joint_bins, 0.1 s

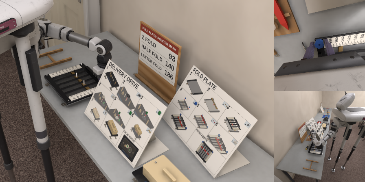R joints -41 77 102 127 107 89 -158, 575 -154 835, 0 0 -100, -94 33 0, 34. Torso joints 682. Base. Camera -598 -1050 1909, 69 41 -60, 53 -84 3

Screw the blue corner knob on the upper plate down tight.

128 128 128 128 128 128 127 7 128 128 128 128
